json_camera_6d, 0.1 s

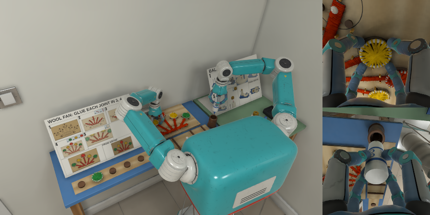R 313 -31 1351, -2 76 65, -18 64 -75, 26, tips 0 -20 123, 20 0 123, 0 19 123, -20 0 123. L -40 84 1444, -2 76 65, -95 -22 23, 50, tips 0 31 123, 32 0 123, 0 -32 123, -31 0 123. Base. Camera 1834, 2 -76 -65
{"right": {"position": [0.313, -0.031, 1.351], "rotation": [0.983, 0.134, -0.122, -0.180, 0.637, -0.750], "gripper": 0.026, "thumb": [0.000, -0.020, 0.123], "index": [0.020, 0.000, 0.123], "middle": [0.000, 0.019, 0.123], "ring": [-0.020, 0.000, 0.123]}, "left": {"position": [-0.040, 0.084, 1.444], "rotation": [-0.316, 0.616, -0.722, -0.948, -0.222, 0.226], "gripper": 0.050, "thumb": [0.000, 0.031, 0.123], "index": [0.032, 0.000, 0.123], "middle": [0.000, -0.032, 0.123], "ring": [-0.031, 0.000, 0.123]}, "base": [0.000, 0.000, 0.000]}

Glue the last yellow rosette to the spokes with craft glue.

{"right": {"position": [0.312, -0.031, 1.351], "rotation": [0.983, 0.134, -0.122, -0.180, 0.637, -0.750], "gripper": 0.012, "thumb": [0.000, -0.012, 0.119], "index": [0.004, 0.005, 0.116], "middle": [0.000, 0.001, 0.113], "ring": [-0.003, 0.005, 0.115]}, "left": {"position": [-0.039, 0.084, 1.443], "rotation": [-0.317, 0.615, -0.722, -0.948, -0.223, 0.226], "gripper": 0.048, "thumb": [0.000, 0.030, 0.123], "index": [0.031, 0.000, 0.123], "middle": [0.000, -0.032, 0.124], "ring": [-0.031, 0.000, 0.123]}, "base": [0.000, 0.000, 0.000]}
